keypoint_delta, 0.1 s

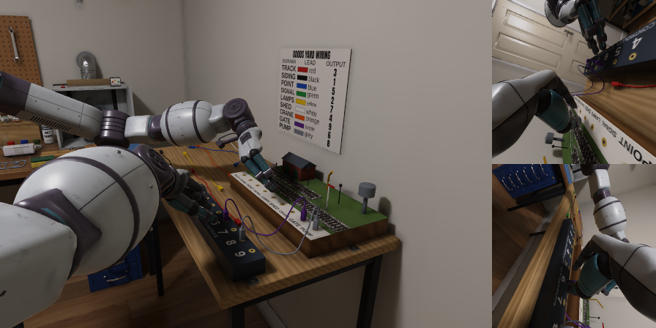R -90 367 707, 64 71 28, -27 -13 95, 17, tips 21 32 154, 23 84 155, 9 55 92. L 71 343 815, 57 77 -30, 15 27 95, 9, tips 21 -37 153, 24 -79 155, 8 -54 93. Base. Camera 445, 0 33 94, 100 -1 0

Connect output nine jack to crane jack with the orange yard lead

R492495499499499505501500496t500500500i500500500m500500500 L489490517494509527504507518t501501500i500500500m500500500 B500500500
